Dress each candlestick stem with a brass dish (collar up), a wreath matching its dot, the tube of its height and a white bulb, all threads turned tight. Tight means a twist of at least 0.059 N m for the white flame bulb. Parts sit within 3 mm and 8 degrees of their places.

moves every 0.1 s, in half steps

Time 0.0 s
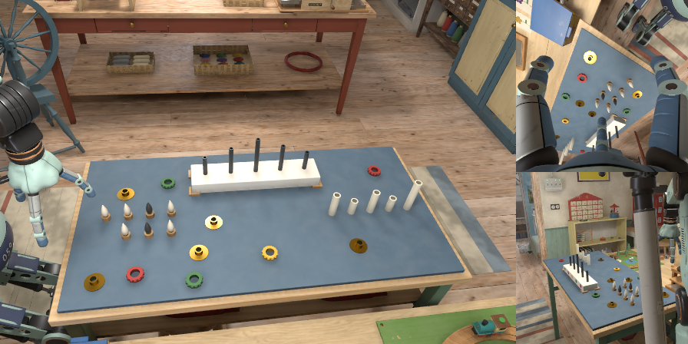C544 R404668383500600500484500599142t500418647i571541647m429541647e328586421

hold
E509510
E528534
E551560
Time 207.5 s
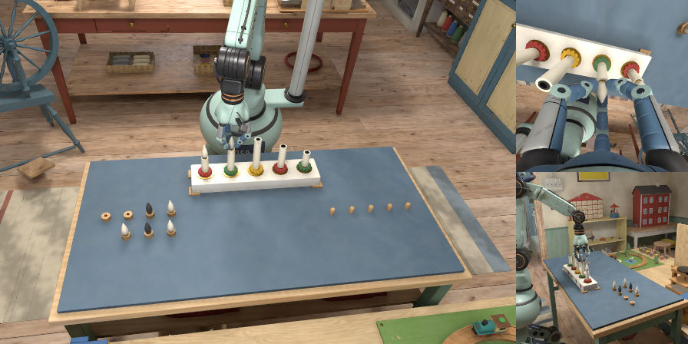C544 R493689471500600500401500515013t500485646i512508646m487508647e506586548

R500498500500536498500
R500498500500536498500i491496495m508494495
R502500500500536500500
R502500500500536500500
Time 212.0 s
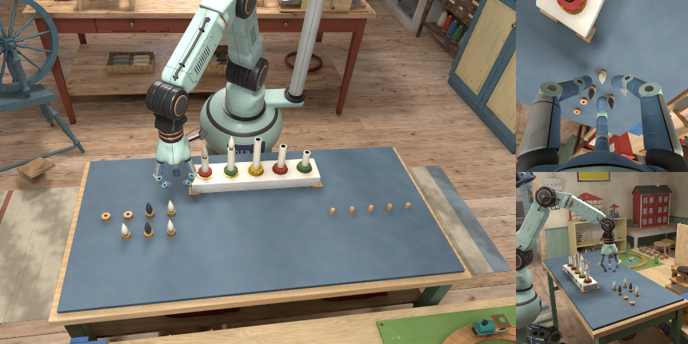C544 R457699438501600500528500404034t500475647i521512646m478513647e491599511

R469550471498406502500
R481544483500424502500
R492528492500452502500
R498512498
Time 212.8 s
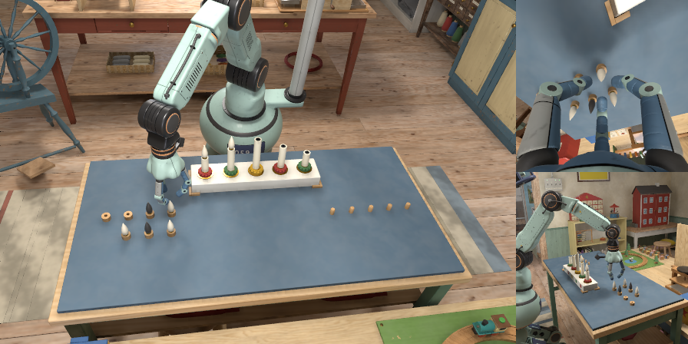C544 R453707435500600500570500429034t500475647i521512646m478513647e487604504

R500542500
R500550498
R500548498t500506500i495497500m505497500
R500538500t500512500i490494500m510494500
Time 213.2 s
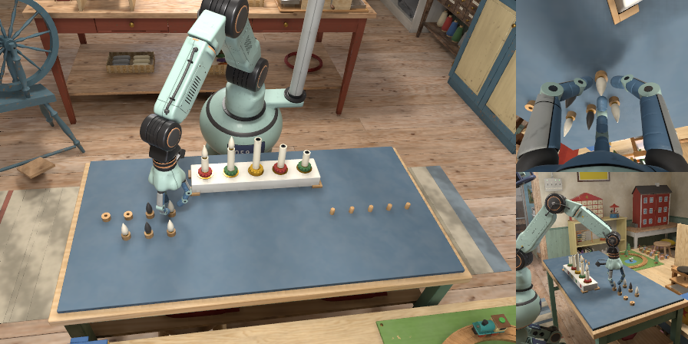C544 R453718435500600500570500429029t500478647i519511647m480511647e486607500

R500524500t500512500i490494500m511494500
R500512500t500503499i496498498m504497498
Rt500505497i492496496m508495496
Rt500509495i488494493m511494493
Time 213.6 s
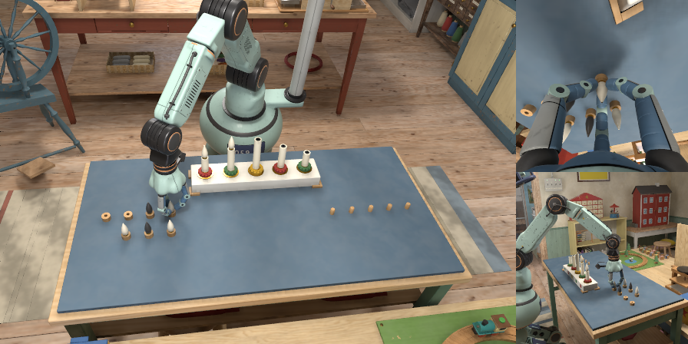C544 R453720435500600500570500429014t500485646i513507646m487507646e485608499

R500500500
Rm511494494
hold
R500496500
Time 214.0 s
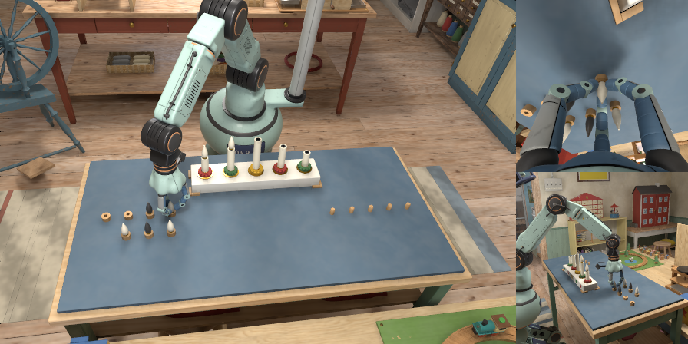C544 R453720435500600500570500429013t500486646i513507646m487507646e485608499

R500484500
R502466502
R512444508502494500500
R525426517502488500500
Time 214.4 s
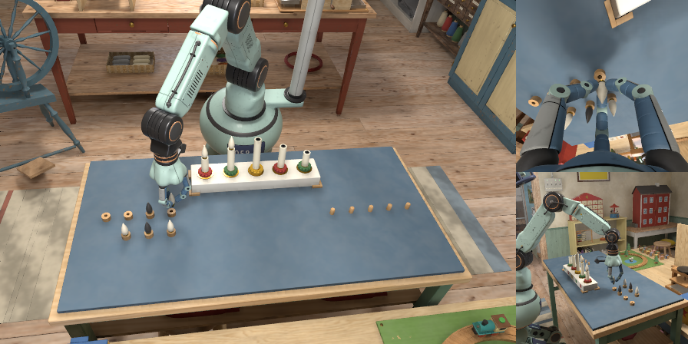C544 R455711436500600500572500431013t500486646i513507646m487507646e487605502

R547418530500486500500
R568418541500484500500
R580424551500482500500
R586430555502482498500i490493494
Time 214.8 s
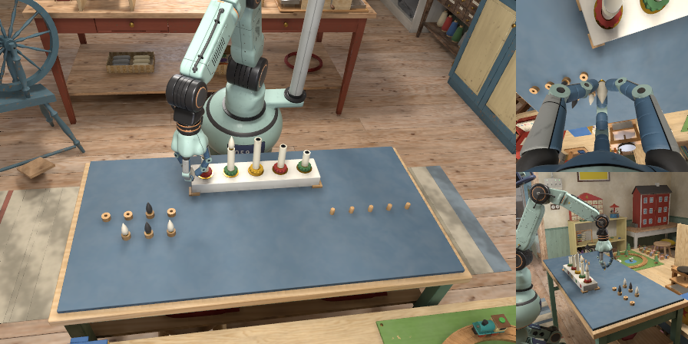C544 R470693445500600499580500440013t500486646i513507646m487507646e496594518

R588438557502484498500
R592442558502482498500
R594448558502482498500
R596450560502484498500
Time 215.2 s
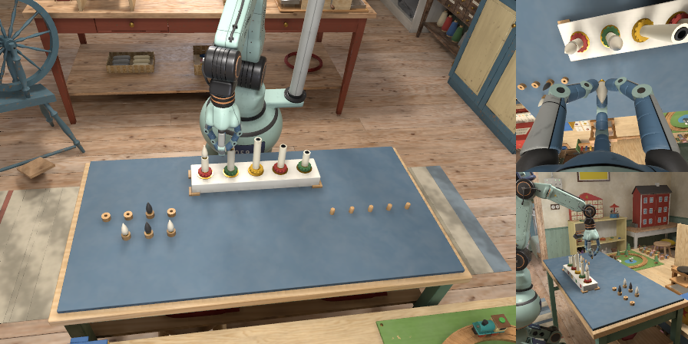C544 R490681458500600500587500451013t500486646i513507645m487507646e504588536

R597456562500484498500
R595466564500482498500
R582482559502484498500
R562498544502488498500
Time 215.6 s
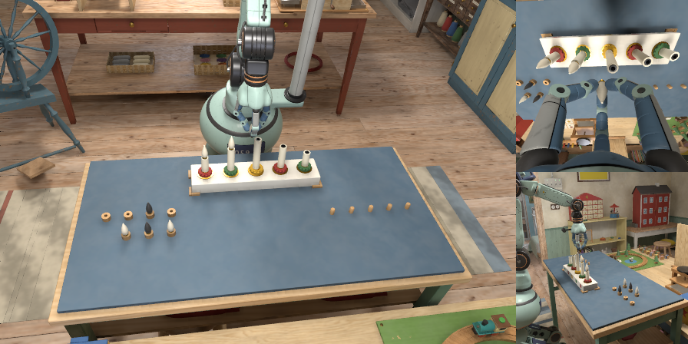C544 R509675471500600499593500462013t500486646i513507645m487507646e504585553

R537510525
R514514511502498498500
R504510504
hold
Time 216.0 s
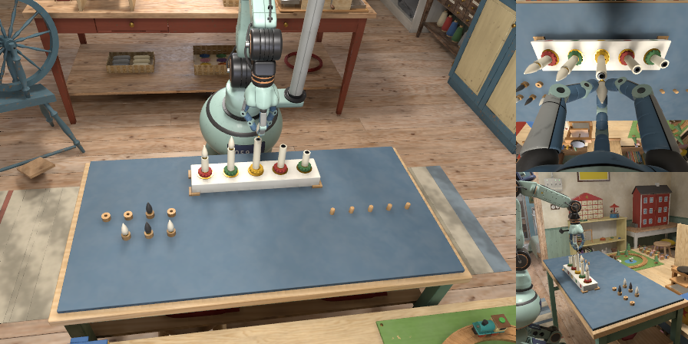C544 R512677474501600500593499464013t500486646i513507645m487507646e503585556

hold
hold
R500502500
R498504502
R498508504
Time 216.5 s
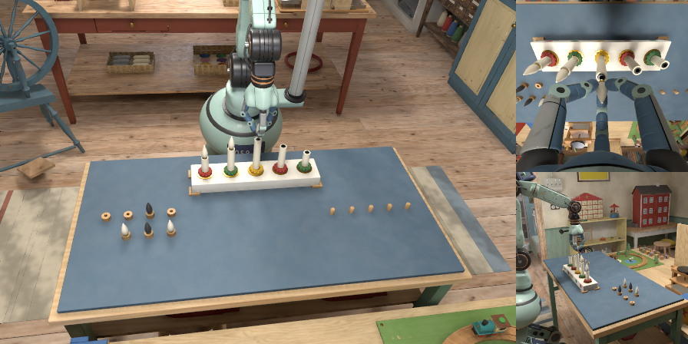C544 R512677474501600500593499464013t500486646i513507645m487507646e503585555

R498510504
R500508502t500509496i490494495m510493495
R500508500
R500510500
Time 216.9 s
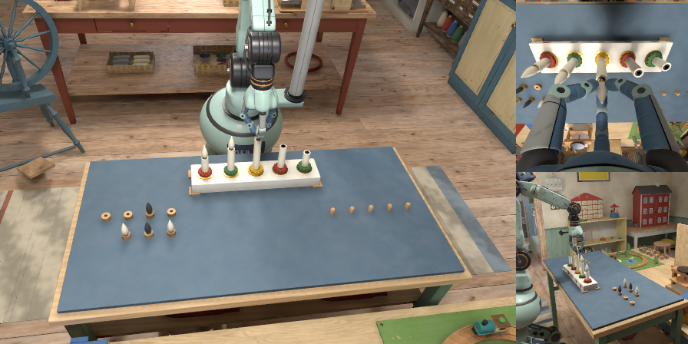C544 R512679474501600500593499464013t500486646i513507646m487507646e503585555

R500510500
R500510500
R500510500
R500500500
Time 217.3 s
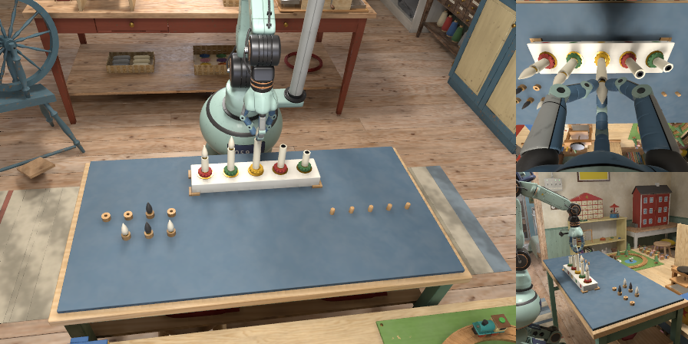C544 R512681474501600500593499464013t500486646i513507646m487507646e503585555

hold
hold
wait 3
R500500500500544500500
R502500500500588500500
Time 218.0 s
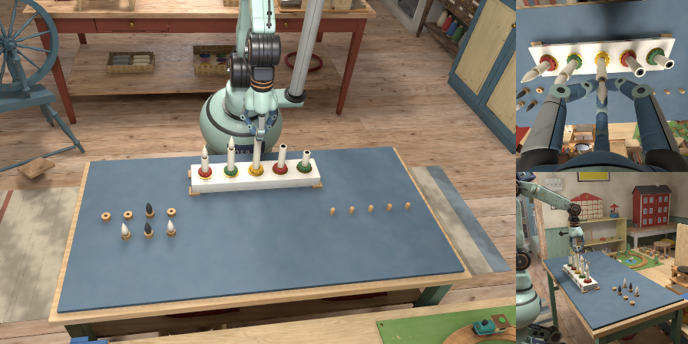C544 R512680474501600500587499451013t500486646i513507646m487507646e503585555

R502500500502604500500
R500500500502606500500
R500500500502606500500
R502500500500606500500
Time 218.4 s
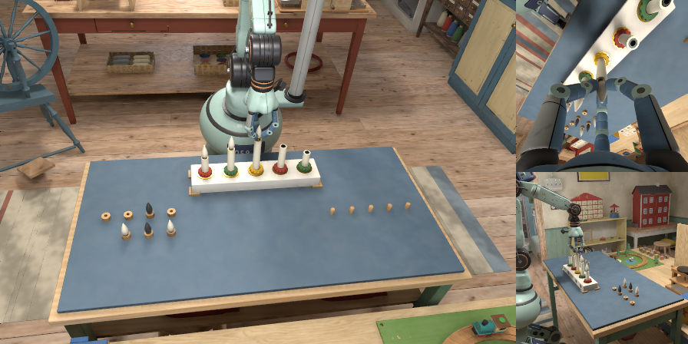C544 R512681474500600500527500404013t500486646i513507646m487507646e503585555

R502502500500606500500
R502500500500606500500
R502500500502606500500
R500502500500606500500
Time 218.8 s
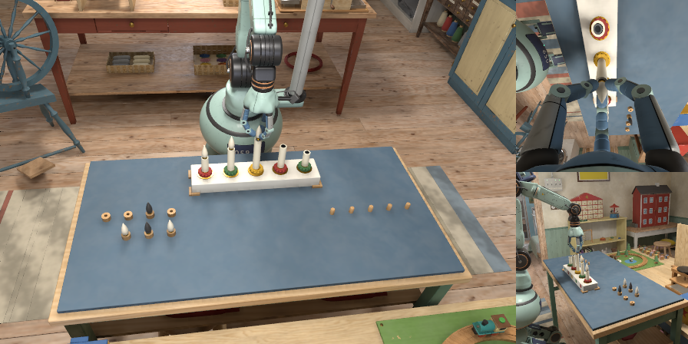C544 R512681474500600500449500414013t500486646i512507646m487507646e503585554

R500500500500606500500
R502500500500604500500
R502502500500606500500
R500500500500606498500
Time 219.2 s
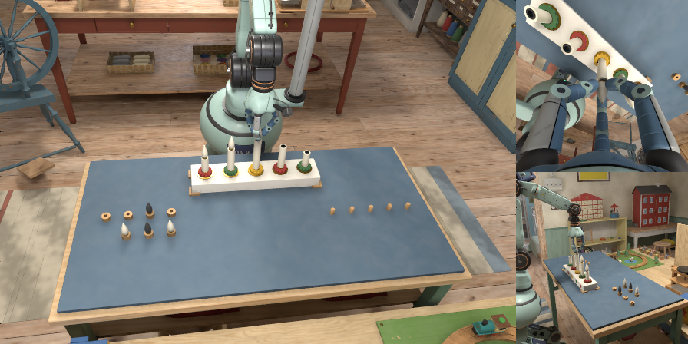C544 R512681474500600500405500468013t500486646i513507646m487507646e503585554

R500500500500608498500
R500500500500606500500
R502500500500606500500
R502500500500606500500
